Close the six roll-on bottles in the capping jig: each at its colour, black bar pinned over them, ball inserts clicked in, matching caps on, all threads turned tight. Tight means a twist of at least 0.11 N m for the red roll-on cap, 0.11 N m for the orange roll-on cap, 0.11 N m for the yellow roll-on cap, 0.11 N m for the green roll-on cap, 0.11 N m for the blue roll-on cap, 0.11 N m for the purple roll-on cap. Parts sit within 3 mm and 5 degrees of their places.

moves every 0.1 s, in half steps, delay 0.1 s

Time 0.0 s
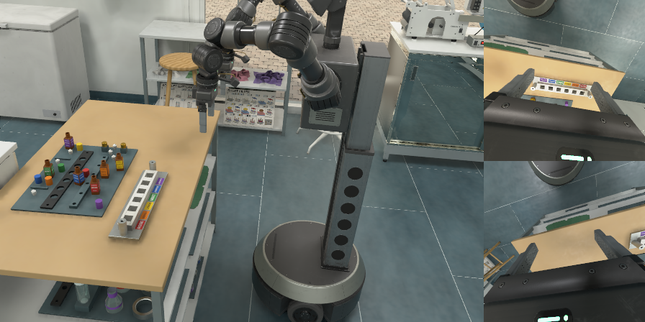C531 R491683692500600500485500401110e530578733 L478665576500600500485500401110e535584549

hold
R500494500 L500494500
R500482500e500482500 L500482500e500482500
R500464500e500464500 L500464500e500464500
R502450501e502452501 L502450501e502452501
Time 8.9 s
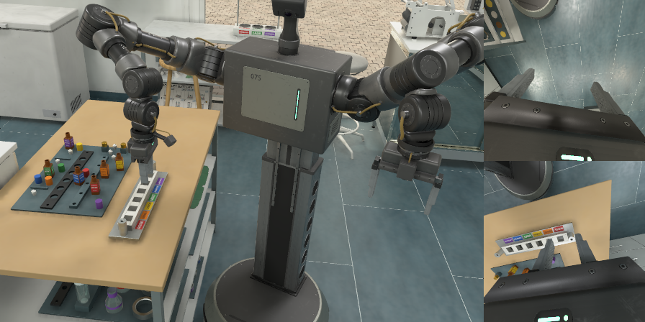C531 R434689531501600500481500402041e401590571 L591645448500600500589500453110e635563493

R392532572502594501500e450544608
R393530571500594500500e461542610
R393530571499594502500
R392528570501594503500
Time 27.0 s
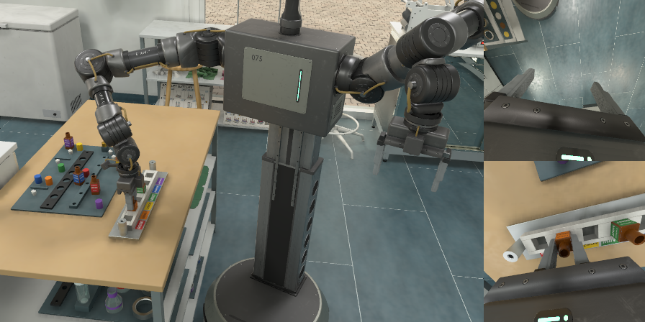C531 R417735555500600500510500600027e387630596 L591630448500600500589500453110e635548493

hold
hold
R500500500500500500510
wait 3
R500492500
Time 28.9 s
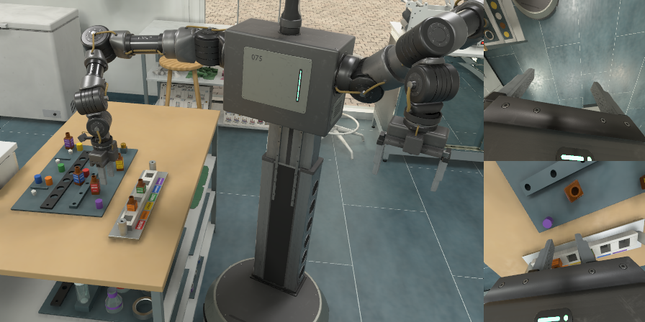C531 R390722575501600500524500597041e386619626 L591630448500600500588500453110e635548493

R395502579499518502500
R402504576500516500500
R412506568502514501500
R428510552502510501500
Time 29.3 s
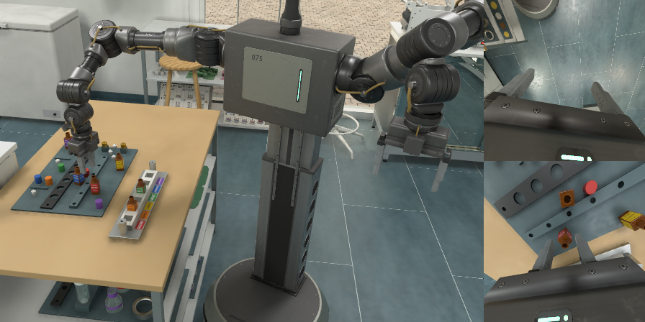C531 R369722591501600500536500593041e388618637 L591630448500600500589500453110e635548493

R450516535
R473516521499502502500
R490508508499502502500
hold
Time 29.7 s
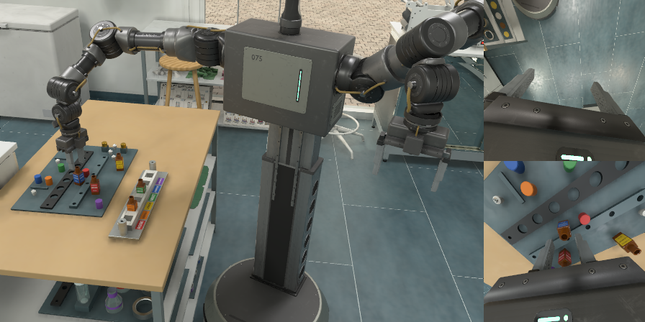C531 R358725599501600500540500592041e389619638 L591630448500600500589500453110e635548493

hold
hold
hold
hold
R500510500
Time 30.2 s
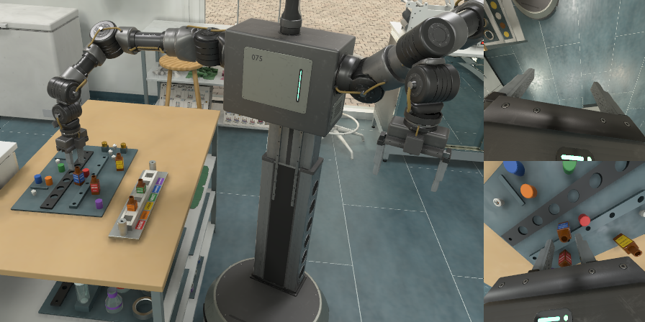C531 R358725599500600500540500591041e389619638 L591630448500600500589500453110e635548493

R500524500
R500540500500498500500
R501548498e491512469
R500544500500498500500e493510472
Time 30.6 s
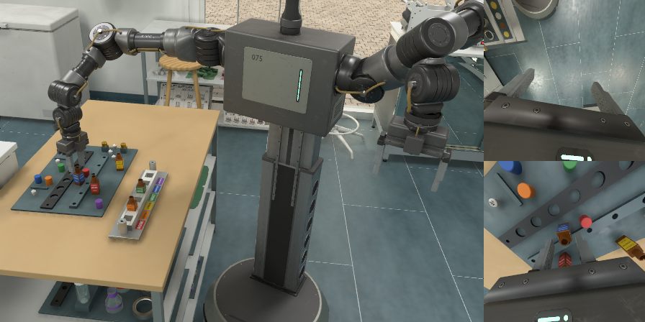C531 R358729599500600500540500592041e388621636 L591630448500600500589500453110e635548493

R499532497
R502516501
R502504501
hold
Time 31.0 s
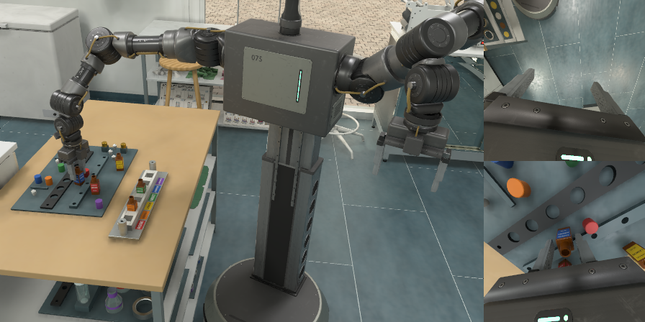C531 R358737599500600500539500592041e387623632 L591630448500600500589500453110e635549493

hold
R500500500500498500477
hold
hold
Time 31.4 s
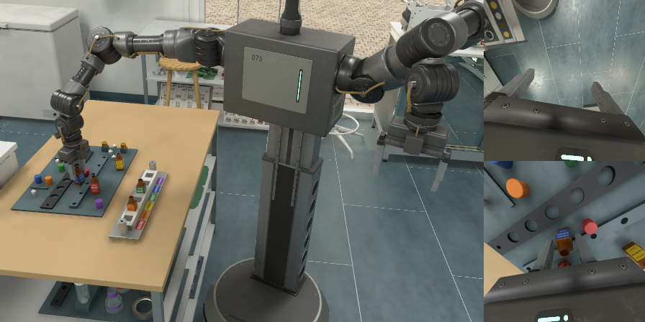C531 R358736599500600500539500592040e387622632 L591630448500600500589500453110e635548493

hold
hold
hold
R500490500
R503480499
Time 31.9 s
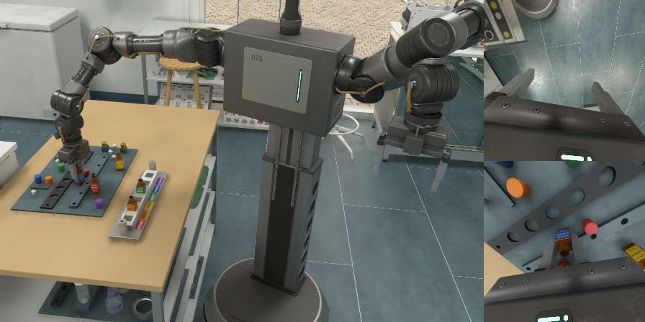C531 R358737599500600500538500592027e387622632 L591630448500600500589500453110e635548493

R523462497500498500500
R550450495500494500500
R584456493500488500500
R617474489500484500500
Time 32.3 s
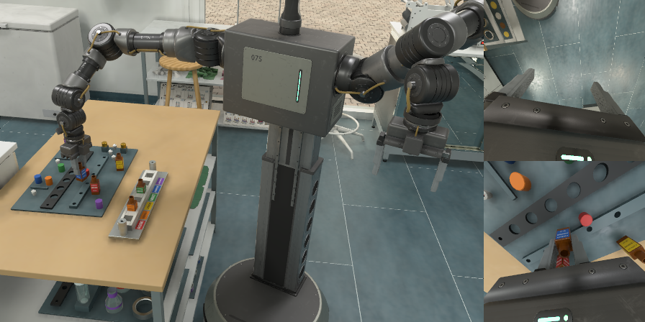C531 R362730599500600500537500593027e388619637 L590630448500600500589500453110e635548493

R634488488501482498500
R637494488501480498500
R639496487501478498500
R639496487500480500500
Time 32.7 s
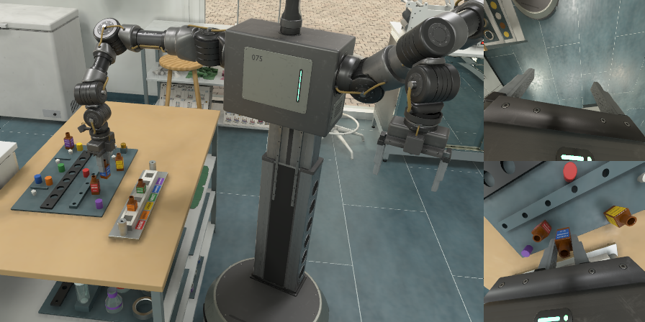C531 R387726596500600500525500597027e391618644 L591630448500600500589500453110e635548493

R628498490501482498500
R614500490499486497500
R587508492499490497500e488516450
R554514496e490512459
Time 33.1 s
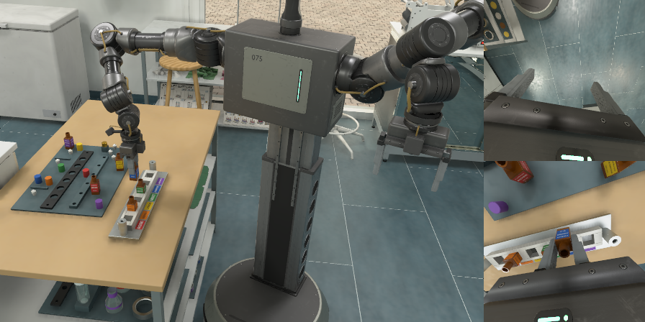C531 R414726594499600500512500599027e389621638 L591630448500600500589500453110e635548493

R524512496500498500500
hold
hold
R501500503
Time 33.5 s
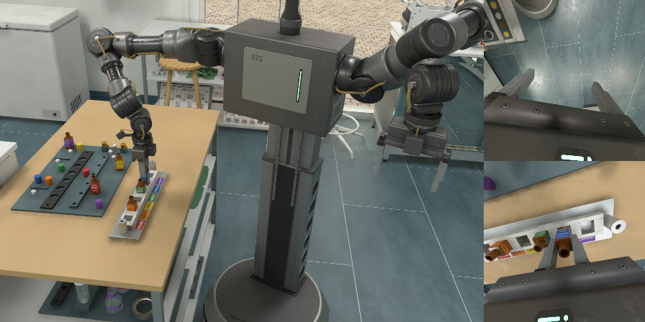C531 R421728593500600500510500599027e387623632 L591630448500600500588500453110e635548493

hold
hold
hold
hold
hold
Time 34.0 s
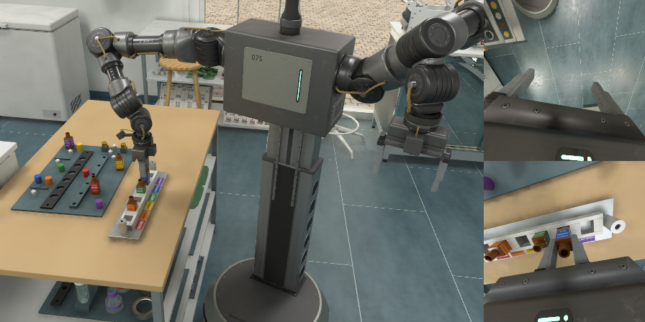C531 R421728593500600500510500599027e387623632 L591630448500600500589500453110e635548493

R500502500
R498504499
R498512499500498500500
R500520500
R502524501
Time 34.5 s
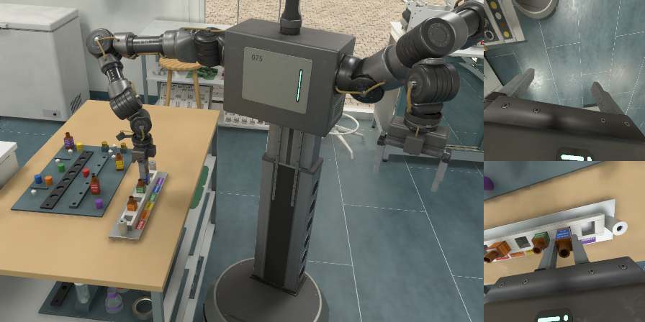C531 R421730593500600500509500600027e387623632 L591630448500600500589500453110e635548493

R500524500
R500520500
R500516500
hold
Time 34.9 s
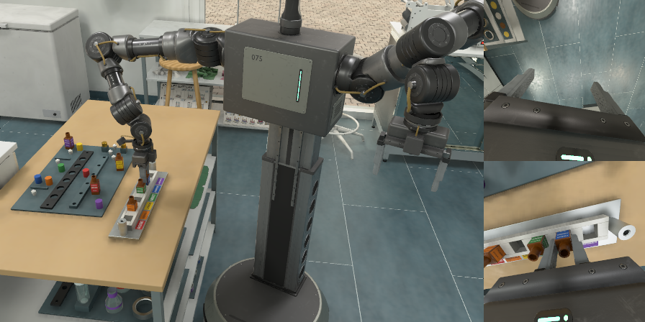C531 R421734593500600500509500600027e387626630 L591630448500600500589500453110e635548493

R500502500
hold
hold
R500500500500500500510
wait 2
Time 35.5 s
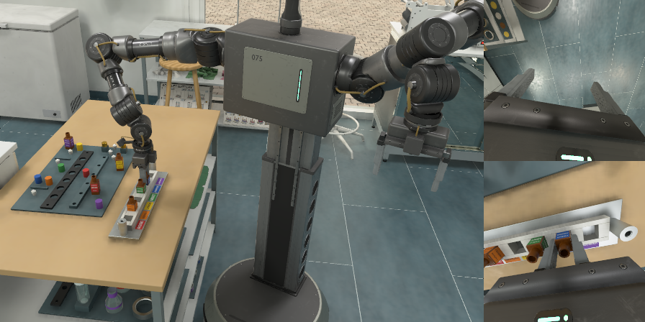C531 R421735593500600500509500600027e387626630 L591630448500600500589500453110e635548493

hold
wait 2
R500492500
R500478500
R500460500
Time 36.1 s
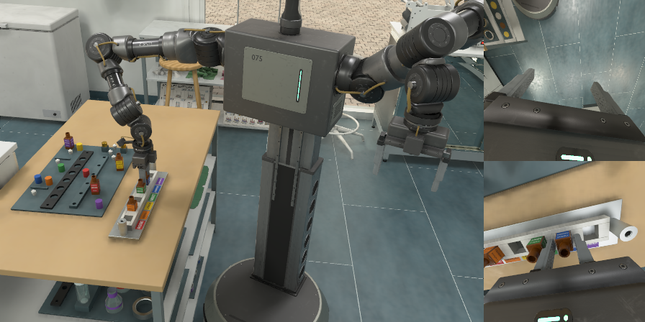C531 R421735593500600500509500600037e387626630 L591630448500600500589500453110e635548493

R500446500
R490446508
R469456523502502501500
R442472544501502503504
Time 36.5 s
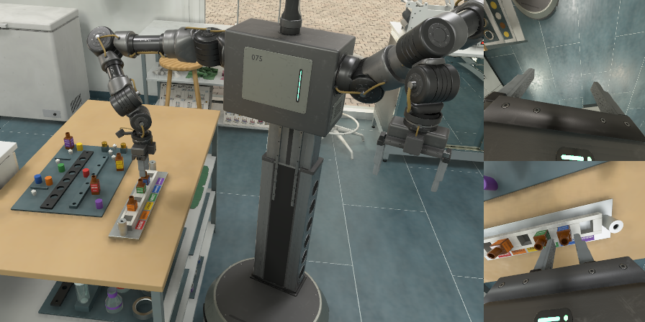C531 R420725594500600500509500600037e388622635 L591630448500600500589500453110e635548493

R415486565501502506500
R398496578500502507500
R393498582501504510500e550480594
R391500581501504510500e547488580
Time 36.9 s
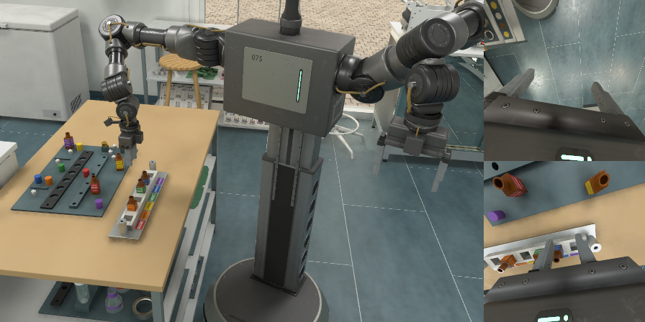C531 R405721605497600501511500599041e395616654 L591630448500600500589500453110e635548493

R393500580501504510500e541490563
R391502581501504510500e535492550
R391500581503504511500e525494532
R391500581503504511500e519498523
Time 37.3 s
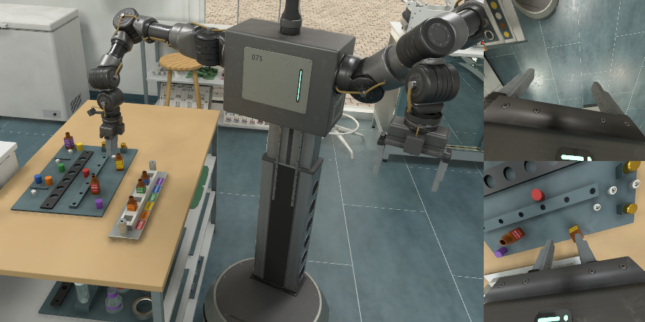C531 R383721622491600501514500599041e403614668 L591630448500600500589500453110e635548493

R391500581503504511500e511496513
R391500581502504513500e506498506
R391500581503504511500e495502492
R393502580501504510500
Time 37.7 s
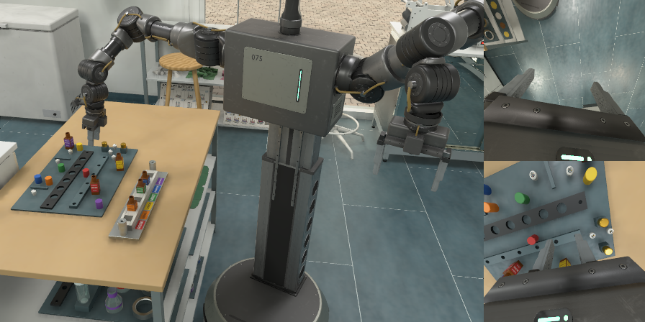C531 R361721639484599503516500599041e406613671 L591630448500600500589500453110e635548493

R393502580501502510500
R396502577502502508500
R406504569502502508500
R423508553503502507500
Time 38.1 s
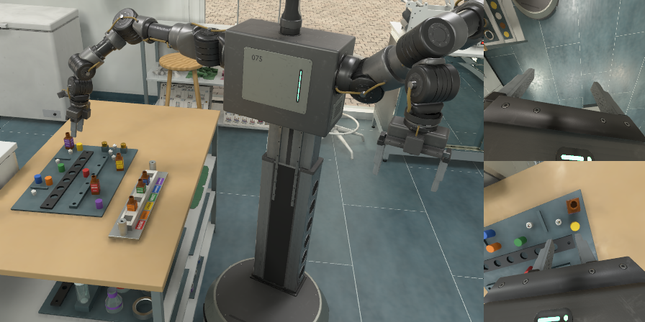C531 R339722656478598504518500598041e402615665 L591630448500600500588500453110e635549493

R448514536501502506500
R471514517
hold
R500504500
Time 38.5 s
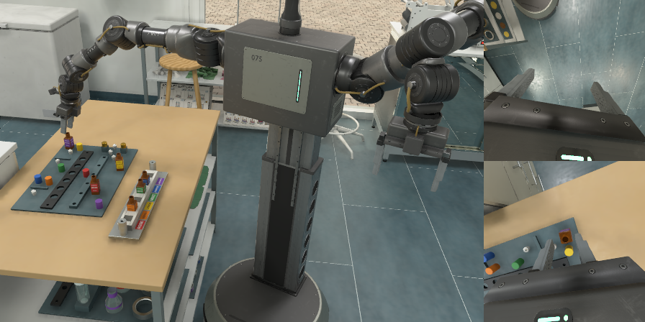C531 R327724664475597505519500598041e396618656 L590630448500600500588500453110e635549493

hold
hold
hold
hold
hold
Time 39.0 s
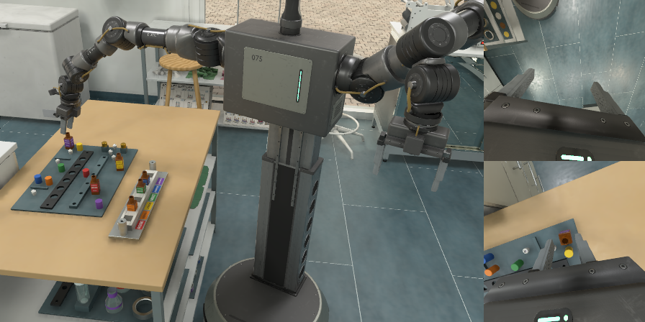C531 R327724664475597505520500598041e396618655 L591630448500600500589500453110e635549493

R500524500500498500500
R498548499
R501560498e483540452
R501552498500498500500e491544469
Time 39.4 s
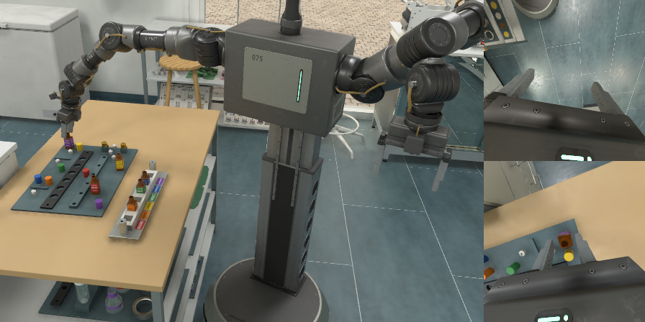C531 R327730664475597505519500598041e394620651 L591630448500600500589500453110e635549493

R504534500
R503512502
R502500501
hold
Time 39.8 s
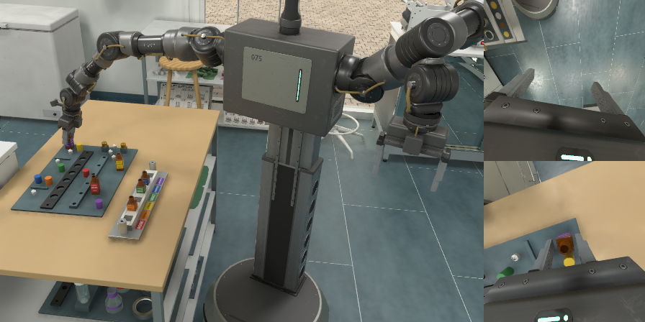C531 R327736664475597504518500598041e392626647 L590630448500600500589500453110e635548493

hold
R500500500500500500477
hold
hold
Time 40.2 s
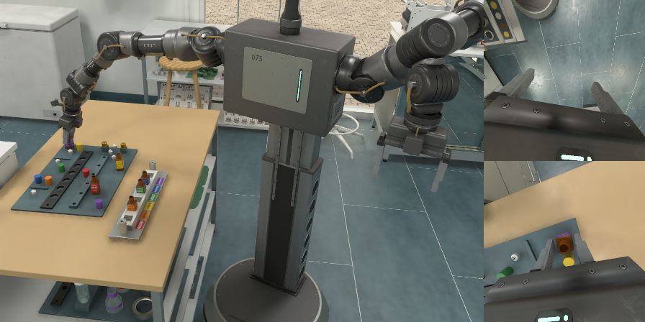C531 R328736664475597504518500598030e392626647 L591630448500600500589500453110e635548493

hold
hold
hold
R500474500
R501446498
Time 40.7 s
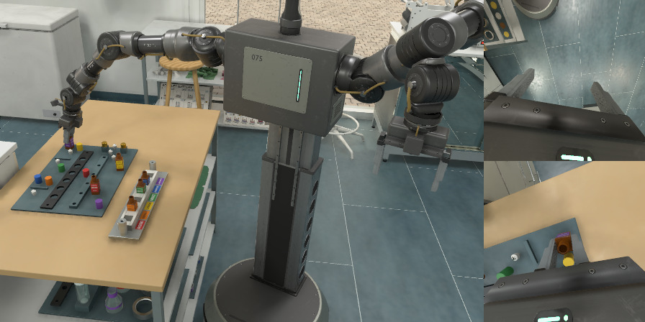C531 R328736664475597504518500598027e392626647 L591630448500600500589500453110e635548493

R514428492500508500500
R535432481501518498500
R564446464501528498500
R588464448501534498500
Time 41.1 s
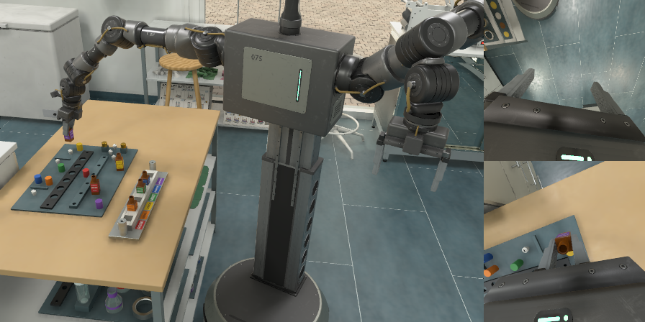C531 R330724662475597506523500597027e396616656 L591630448500600500589500453110e635548493

R603480436500540500500
R609486433498546499500
R612490432498550499500
R611492434499554497500
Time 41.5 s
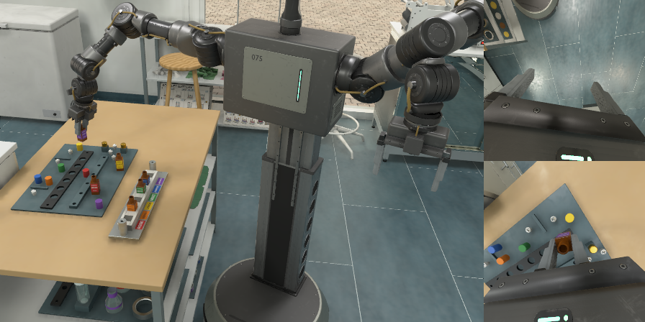C531 R350719651477597513548500588027e403609666 L591630448500600500589500453110e635548493

R611492434501554498500
R612492432501556498500
R612492432501556498500
R612494432499556497500
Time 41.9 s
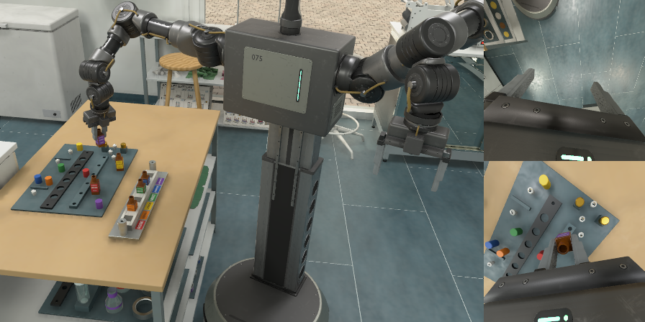C531 R372717637483597520577500564027e402609665 L591630448500600500589500453110e635548493

R614494434499556497500
R615492435501556498500
R615492432501552498500
R614494434501548498500
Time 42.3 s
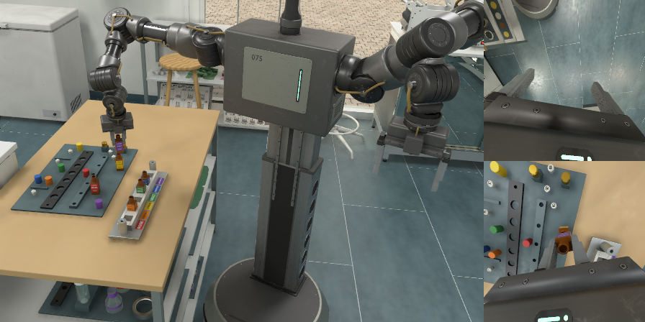C531 R394715624492597524595500531027e396613656 L591630448500600500589500453110e635548493

R610500436501544498500
R599510441501540498500e468540403
R578532454501532498500
R549550469501522498500
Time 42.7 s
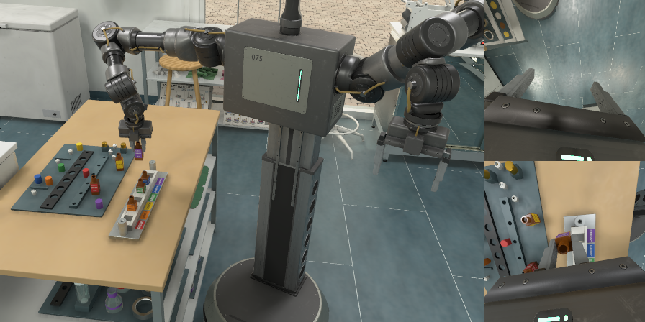C531 R415715611499597526600500501027e389621639 L591630448500600500589500453110e635548493

R528562489499512497500
R509560496498506499500
R502538501
hold
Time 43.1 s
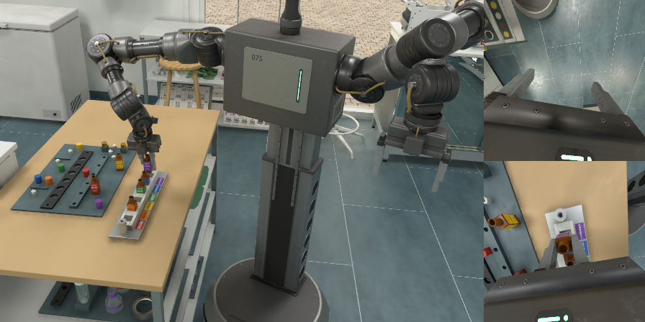C531 R422726607503597526600500490027e387628629 L591630448500600500588500453110e635548493

hold
hold
hold
hold
